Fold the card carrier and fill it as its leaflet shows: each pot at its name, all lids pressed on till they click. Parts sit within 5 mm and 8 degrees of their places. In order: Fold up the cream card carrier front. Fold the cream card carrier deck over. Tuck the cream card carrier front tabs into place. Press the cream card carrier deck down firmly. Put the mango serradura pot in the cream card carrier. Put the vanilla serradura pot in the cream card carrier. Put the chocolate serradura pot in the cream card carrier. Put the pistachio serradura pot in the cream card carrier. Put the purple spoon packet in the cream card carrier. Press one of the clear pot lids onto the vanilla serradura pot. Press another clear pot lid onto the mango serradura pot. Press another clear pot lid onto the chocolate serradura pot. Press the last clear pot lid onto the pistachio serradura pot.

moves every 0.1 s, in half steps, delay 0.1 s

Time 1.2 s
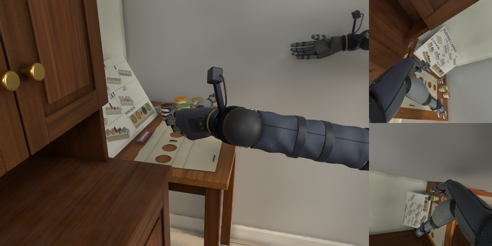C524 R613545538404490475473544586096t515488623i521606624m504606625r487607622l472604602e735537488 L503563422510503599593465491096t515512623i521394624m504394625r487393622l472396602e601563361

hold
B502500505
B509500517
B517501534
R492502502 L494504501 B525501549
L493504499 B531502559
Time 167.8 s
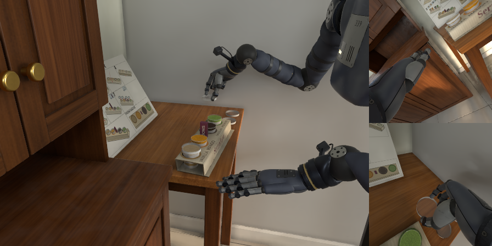C524 R525594532462592487468500595035t515513624i515581625m507545563r490542556l478541551e622581539 L542619394470595509591531472031t555396574i527356597m504345600r482355597l460377585e605563308

hold
hold
hold
Re499520474
Re496540445
R499500498e494546429
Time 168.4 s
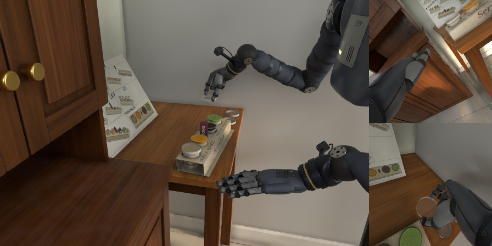C524 R525594532462592487467500594035t515513624i515581625m507545563r490542556l478541551e622585533 L542619394470595509591531472031t555396574i527356597m504345600r482355597l460377585e605563308

Re492542425
R500500500e488538423
Re486536420
Re482530418
Re479524417
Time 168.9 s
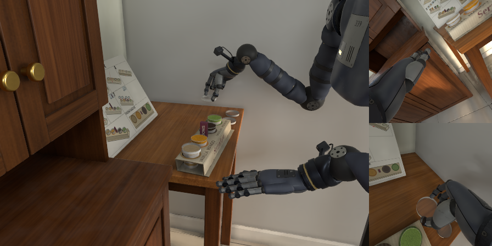C524 R525594532462592487467500594035t515513624i515581625m507545563r490542556l478541551e619595512 L542619394470595509591531472031t555396574i527356597m504345600r482355597l460377585e605563308

Rt500524496r500501499e477518421
Re484510445
hold
hold
R496500481500486500500e511498524
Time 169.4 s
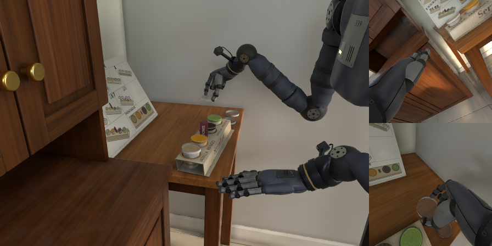C524 R525594532462592487467500594035t514513624i515581625m507545563r490543556l478541551e615598501 L542619394470595509591531472031t555396574i527356597m504345600r482355597l460377585e605563308

R492500460500470500500e520494542
R488500450500464500500e518492536
R488500450500464500500
R488500450498464501500
R488500450498464501500
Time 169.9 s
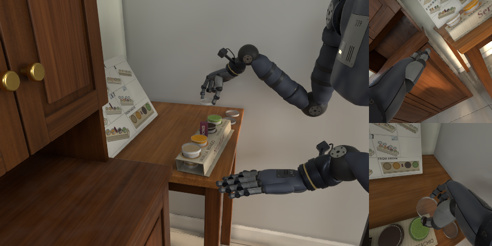C524 R522594520468592476440500580035t514513624i515581625m507545563r490543556l478541551e619596508 L542619394470595509591531472031t555396574i527356597m504345600r482355597l460377585e605563308

R489500452500464500500
R489500452500464500500
R486500451500464500500
R486500451500464500500
R488498450497462499500t503524496
